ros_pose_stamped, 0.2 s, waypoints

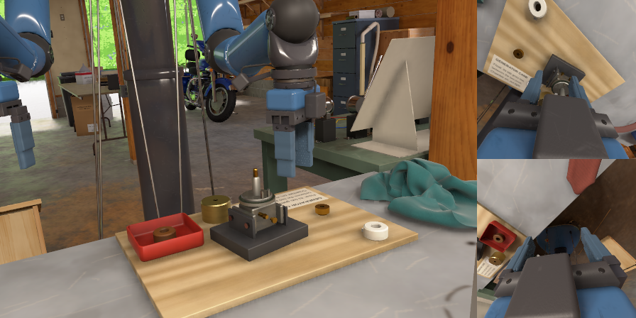R 545 -59 181, 0 0 -100, 0 -100 0, 94. L 485 415 144, 0 -1 -100, 89 -45 0, 54. Base. Camera 1142 410 334, -96 -13 -26, -11 99 -6
right_pose: {position: {x: 0.5453, y: -0.0590, z: 0.1809}, orientation: {x: -1.000, y: 0.000, z: 0.000, w: 0.000}}
right_gripper: {position: 0.0940}
left_pose: {position: {x: 0.4847, y: 0.4147, z: 0.1442}, orientation: {x: 0.853, y: 0.522, z: -0.003, w: 0.003}}
left_gripper: {position: 0.0541}
base: {forward: 0.0000, left: 0.0000, turn_left: 0.000}

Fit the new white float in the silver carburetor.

right_pose: {position: {x: 0.5453, y: -0.0589, z: 0.1809}, orientation: {x: -1.000, y: 0.000, z: 0.000, w: 0.000}}
left_pose: {position: {x: 0.4814, y: 0.4610, z: 0.1284}, orientation: {x: 0.846, y: 0.533, z: -0.001, w: -0.001}}
base: {forward: 0.0001, left: 0.0001, turn_left: 0.000}
